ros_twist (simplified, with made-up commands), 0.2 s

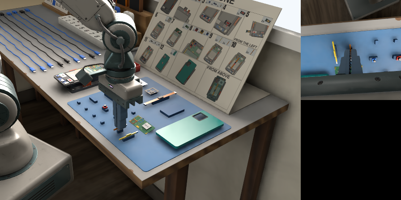R 235 -231 27, 0 0 -100, 31 95 0, 2. Camera -329 -668 509, 73 46 -50, 55 -84 3

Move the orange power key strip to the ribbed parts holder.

twist: {linear: {x: 0.002, y: 0.000, z: -0.021}, angular: {x: 0.00, y: 0.00, z: 0.00}}
gripper: {position: 0.000}
